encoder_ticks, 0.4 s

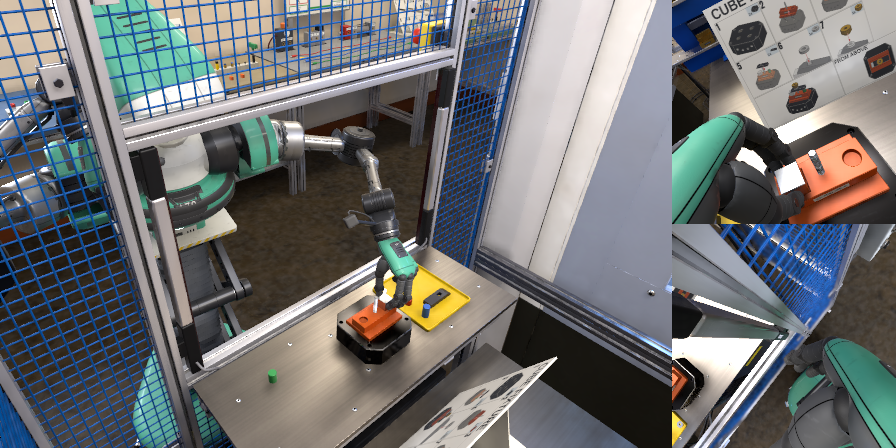R joints 107 58 -32 139 -58 108 -7, 280 -107 378, 19 79 -58, 35 -60 -72, 96, tips 15 -12 123, 21 106 124, 4 106 125, -13 107 122, -28 104 102. L joints 47 76 -38 115 63 -56 50, 539 290 93, 5 -26 -96, -99 -12 -1, 20, tips 16 -28 125, 23 -64 125, 6 -64 125, -10 -42 56, -22 -41 51. Torso joints 192. Base. Camera 1100 -257 821, -67 48 -56, 57 82 2
3264,2707,1681,3631,1387,3282,1965,96,15,-12,123,21,106,124,4,106,125,-13,107,122,-28,104,102,2583,2910,1611,3358,2761,1409,2616,20,16,-28,125,23,-64,125,6,-64,125,-10,-42,56,-22,-41,51,192,0,0,2048

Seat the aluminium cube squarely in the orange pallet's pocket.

3265,2706,1680,3630,1386,3282,1965,96,15,-12,123,21,106,124,4,106,125,-13,107,122,-28,104,102,2583,2911,1612,3359,2762,1408,2616,6,17,-46,119,23,-56,123,5,-57,123,-11,-42,56,-22,-42,51,192,0,0,2048
